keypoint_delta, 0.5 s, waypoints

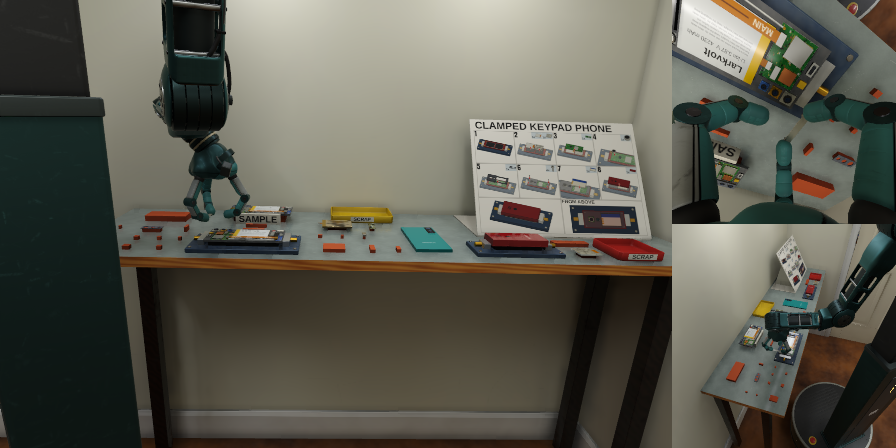R -254 249 885, 0 100 -1, -100 0 -3, 42, tips 0 -26 135, 26 15 137, -28 16 137. Base. Camera 296, 1 28 96, 100 -3 0

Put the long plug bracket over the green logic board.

R556503451485499502514499503t500500500i494497497m505497498 B500500500
